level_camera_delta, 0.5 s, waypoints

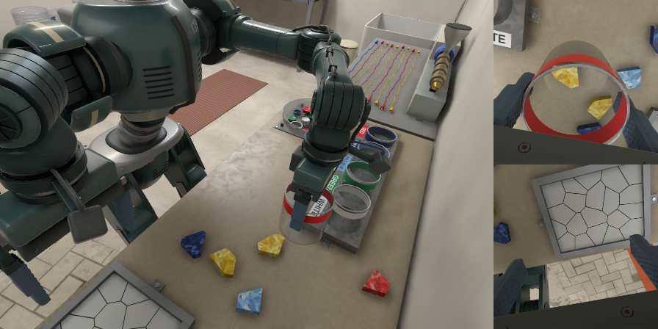R -173 330 210, 0 100 0, -52 0 -85, 110. L 140 401 371, 0 100 1, -52 0 -85, 85. Base. Camera 585, 5 64 77, 100 -7 0

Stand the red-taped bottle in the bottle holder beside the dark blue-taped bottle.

R501499501500500500500 L501500501500500500497 B492556499
